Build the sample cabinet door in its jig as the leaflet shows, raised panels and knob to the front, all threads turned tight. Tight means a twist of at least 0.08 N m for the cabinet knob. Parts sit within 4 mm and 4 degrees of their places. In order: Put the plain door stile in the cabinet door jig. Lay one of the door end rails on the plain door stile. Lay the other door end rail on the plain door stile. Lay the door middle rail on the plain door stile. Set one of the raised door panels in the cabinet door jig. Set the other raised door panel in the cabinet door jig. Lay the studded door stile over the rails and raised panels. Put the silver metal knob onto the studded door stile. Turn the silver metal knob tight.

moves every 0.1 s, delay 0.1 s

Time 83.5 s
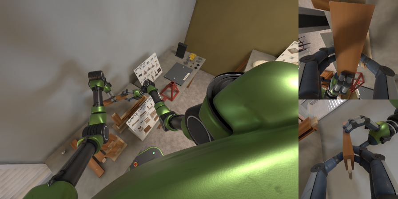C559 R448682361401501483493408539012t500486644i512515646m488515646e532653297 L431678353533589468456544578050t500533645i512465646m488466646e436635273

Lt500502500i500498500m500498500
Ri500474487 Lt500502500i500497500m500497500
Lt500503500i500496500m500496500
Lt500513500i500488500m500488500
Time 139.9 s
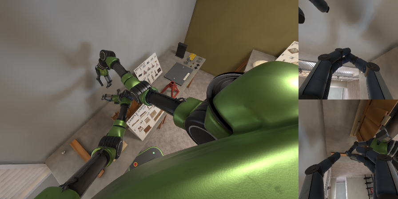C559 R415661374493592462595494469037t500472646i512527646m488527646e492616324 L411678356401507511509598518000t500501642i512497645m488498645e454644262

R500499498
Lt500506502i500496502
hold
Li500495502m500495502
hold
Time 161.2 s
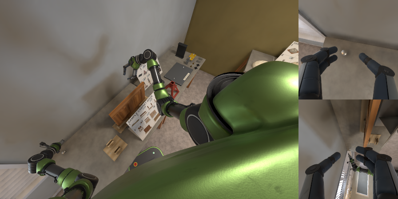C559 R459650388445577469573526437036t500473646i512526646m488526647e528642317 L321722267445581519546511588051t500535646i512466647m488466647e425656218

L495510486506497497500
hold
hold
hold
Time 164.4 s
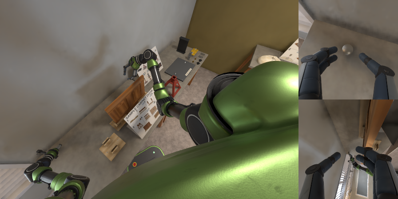C559 R459650388445577469573526437036t500473646i512526646m488526647e528642317 L315731263448582524542500591051t500535646i512466647m488466647e416653218

L491514503t500495500i500504500m500505500
L493511503i500505500
L495509502t500495500i500505500m500505500
Lt500494500i500505500m500506500
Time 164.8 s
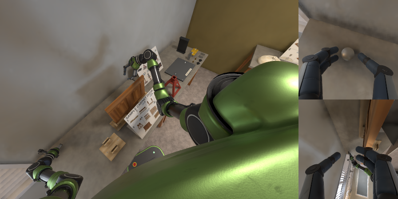C559 R459650388445577469573526437036t500473646i512526646m488526647e528642317 L312736264448582524542500591044t500531646i512470647m488470647e411651219

Lt500494500i500505500m500506500
Lt500494500i500505500m500506500
Lt500494500i500505500m500506500
Lt500494500i500505500m500506500
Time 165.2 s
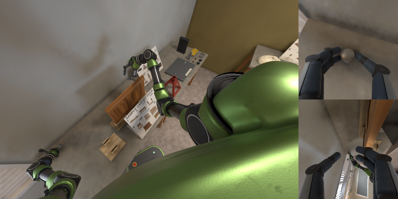C559 R459650388445577469573526437036t500473646i512526646m488526647e528642317 L311737264448582524542500591030t500524646i512476647m488477647e408650220

Lt500494500i500505500m500506500
Lt500497500i500505500m500506500
L501498500t500497499i500502499m500502499
L501491500t500493497i500504498m500504498
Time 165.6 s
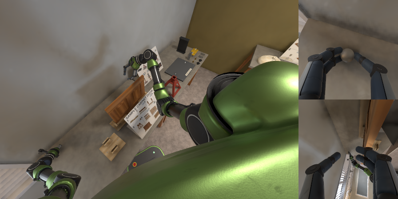C559 R459650388445577469573526437036t500473646i512526646m488526647e528642317 L311737264448582524542500591024t500521646i512479647m488481647e408650220

L502483500499501501500t500489495i500507497m500506497
L504474502497504504500t500488495i500509497m500507497
L509470505494508507500m500507498
L515467508490514512500t500491497
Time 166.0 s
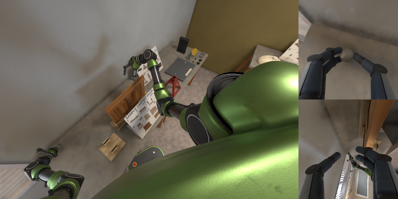C559 R460650388445577469573526437036t500473646i512526646m488526647e528642317 L312731265446581524544503590021t500518645i512478646m488482646e412652219

L522465511486520517500i500510497
L527461513482524522500
L531458514479527524500
L533455515478528526500
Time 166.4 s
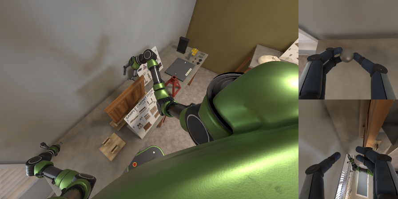C559 R459650388445577469573526437036t500473646i512526646m488526647e528642317 L319719269436573524560528574021t500518645i512478646m488483646e424656218

L534454515477528526500
L535454515476528526500
L535453515476527526500
L535452516476527527500
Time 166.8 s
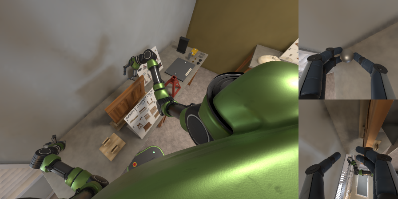C559 R459650388445577469573526437036t500473646i512526646m488526647e528642317 L332700275423557531564569534021t500518645i512478646m488483646e441659215

L536452516476527527500
L536451515475527527500
L537450514475527526500
L537449514475526526500
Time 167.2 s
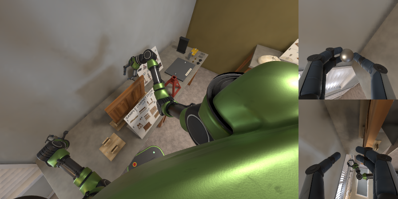C559 R459650388445577469573526437036t500473646i512526646m488526647e528642317 L342686280419543540546589497021t500518645i512478646m488483646e449659211

L537448514475526526500
L538448514475526527500
L538448514475525527500
L537449515476524526500
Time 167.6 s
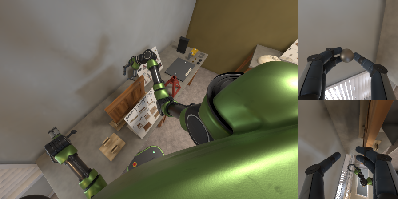C559 R459650388445577469573526437036t500473646i512526646m488526647e528642317 L355667285423533554510591459020t500518645i512478646m488483646e455659205

L534452514478522524500
L530458512481520521500
L526465510483516519500
L520472507487512515500
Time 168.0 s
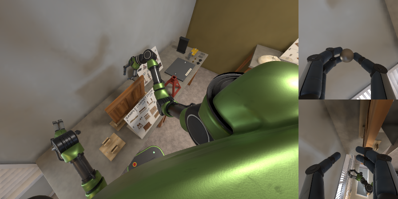C559 R459650388445577469573526437036t500473646i512526646m488526647e528642317 L368650291431528567469573438020t500518645i512478646m488483646e456658199

L515479505491509511500
L509487502495505506500
L505494500498503503500
hold
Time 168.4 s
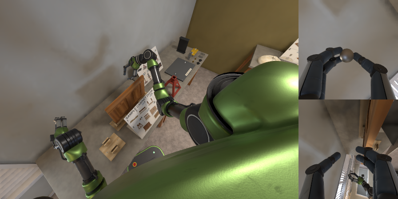C559 R459650388445577469573526437036t500473646i512526646m488526647e528642317 L372645293434527570458563435020t500518645i512478646m488483646e455658198

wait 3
L500500499
L499500498
hold
hold
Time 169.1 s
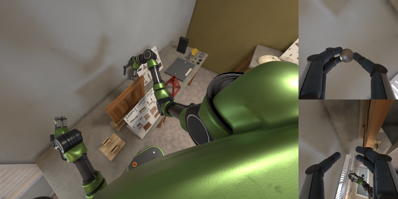C559 R459650388445577469573526437036t500473646i512526646m488526647e528642317 L372645293434526570457563436020t500518645i512478646m488483646e455658198

hold
hold
B500498500
B501493500
B502486500
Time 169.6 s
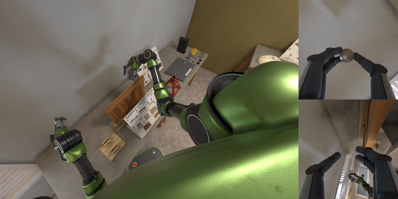C559 R459650388445577469573526437036t500473646i512526646m488526647e528642317 L372645292434526570457563436020t500518645i512478646m488483646e456658198

B503478500
B504470500
B505462500
B506456500
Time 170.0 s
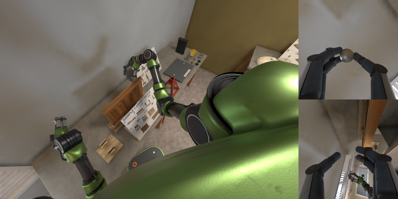C559 R460650389445578469573526437036t500473646i512526646m488526647e529642318 L373645293434527570457564436020t500518645i512478646m488483646e457658199

B507450500
B507445500
B508440500
B508437500
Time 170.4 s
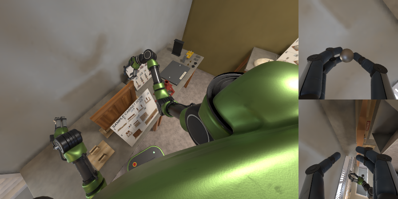C559 R459650388445578469573526437036t500473646i512526646m488526647e528642318 L372645293434526570457563436020t500518645i512478646m488483646e456658198

B509433500
B509431500
B509430500
B509430500
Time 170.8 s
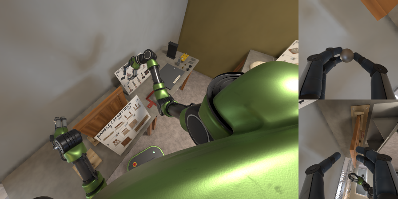C559 R459650388445577469573526437036t500473646i512526646m488526647e531642319 L372645293434526570457563436020t500518645i512478646m488483646e459658200

B510430500
B509431500
B509434500
B508437500
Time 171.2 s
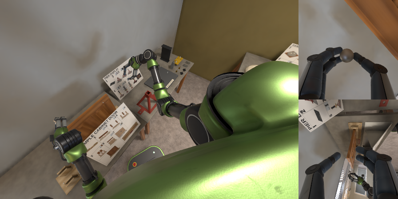C559 R459650388445577469573526437036t500473646i512526646m488526647e527642317 L372645292434526570457563436020t500518645i512478646m488483646e455658198

B508441500
B507445500
B507451500
B506457500
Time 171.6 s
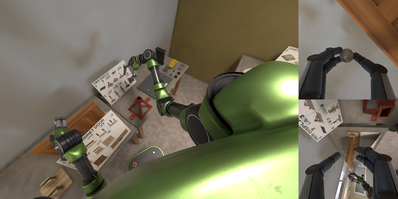C559 R459650388445577469573527437036t500473646i512526646m488526647e527642317 L372645292434526570457563436020t500518645i512478646m488483646e455658198

B505464500
Lt500492498i500511497 B504471500
B503479500
B502486500
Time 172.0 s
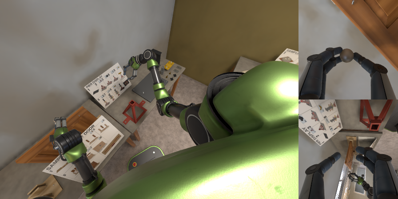C559 R459650388445577469573527437036t500473646i512526646m488526647e527642316 L372645292434526570457563435021t500518645i512478646m488483646e455658197

hold
hold
hold
L503507502496502498500
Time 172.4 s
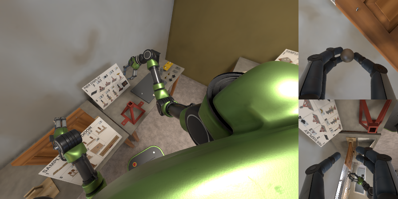C559 R459650388445577469573526437036t500473646i512526646m488526647e527642317 L372645292434526570457563436021t500519645i512479646m488484646e455658198

L508515507491503497500
L515527512486505496500
L519536515482507496500
L522543516480509495500
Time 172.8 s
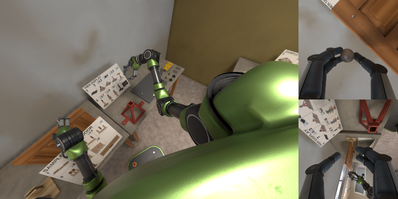C559 R459650388445577469573526437036t500473646i512526646m488526647e528642317 L375651295438536569457557431021t500519645i512479646m488484646e453658200

L522546517479509495500
L517542517481508495500
L510535517484506495500
L501522515489504496500
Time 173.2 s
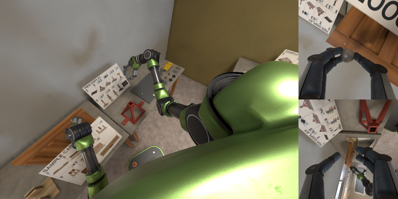C559 R459650388445577469573526437036t500473646i512526646m488526647e528642317 L382667301447556564452542423021t500519645i512479646m488484646e450659205

L495513513493503498500
hold
L497501503
Lt500490497i500509497m500504499
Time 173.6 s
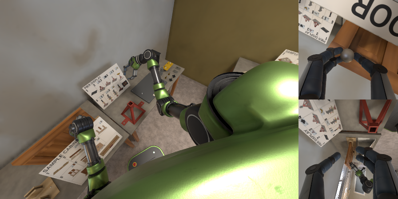C559 R459650388445577469573526437036t500473646i512526646m488526647e528642317 L381672305450562561451537421021t500519645i512479646m488484646e448659209

hold
hold
hold
hold
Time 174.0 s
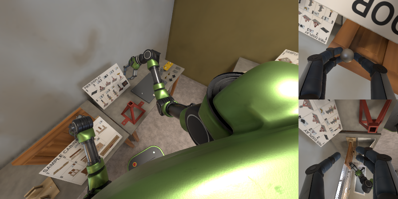C559 R459650388445577469573526437036t500473646i512526646m488526647e528642317 L381672306450562561450537421021t500519645i512479646m488483646e448659210

hold
L501500499
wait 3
L500499500
L500499501
L499499502
L499499502501500501500
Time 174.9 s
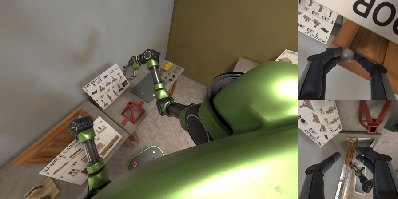C559 R459650388445577469573526437036t500473646i512526646m488526647e528642317 L381672306450562561450537421021t500519645i512479646m488483646e448659210

L498499502
L498499501
L498499501
L498499501
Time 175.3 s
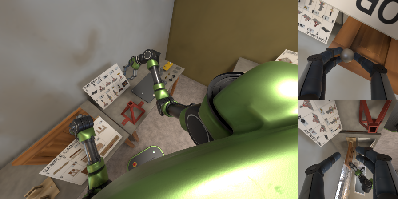C559 R459650388445577469573526437036t500473646i512526646m488526647e528642317 L380672307450561561450537422021t500519645i512479646m488483646e448659211

L497499502
L497499502
L497499502
L497499501
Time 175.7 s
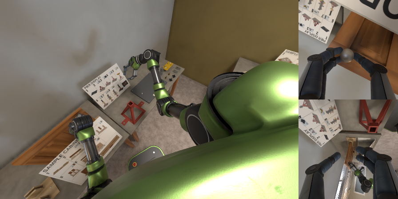C559 R459650388445577469573526437036t500473646i512526646m488526647e528642317 L379672308450561561450537422021t500519645i512479646m488483646e447659212

hold
L499499500
hold
hold
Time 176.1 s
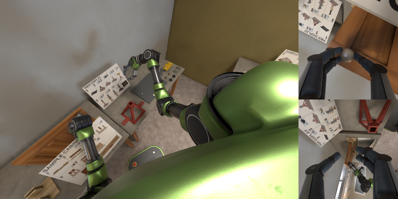C559 R459650388445577469573526437036t500473646i512526646m488526647e528642317 L379672309450561561450537422021t500519645i512479646m488483646e447659213

hold
L501499499495500504500
L502499499488500509500
L503499500476500518500
L503499502466500526500
